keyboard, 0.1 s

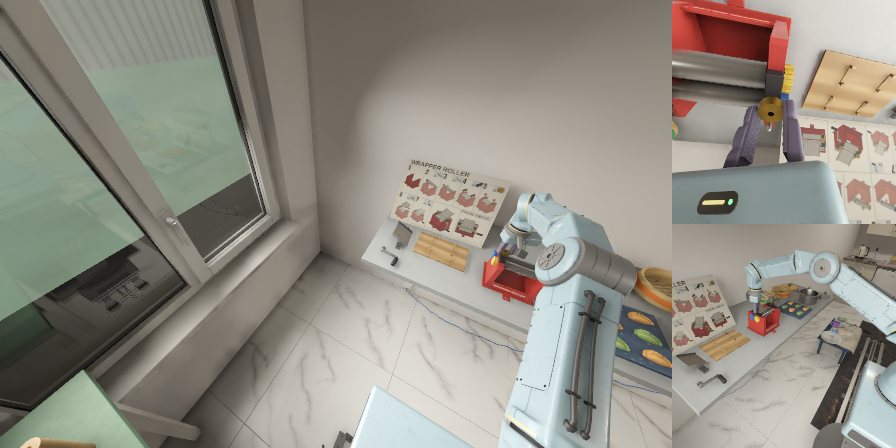R 586 603 521, 0 100 0, -99 0 14, 27. Base. Camera 749, 0 67 74, 100 0 0

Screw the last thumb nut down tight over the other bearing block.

> d1 w3 e12 x5
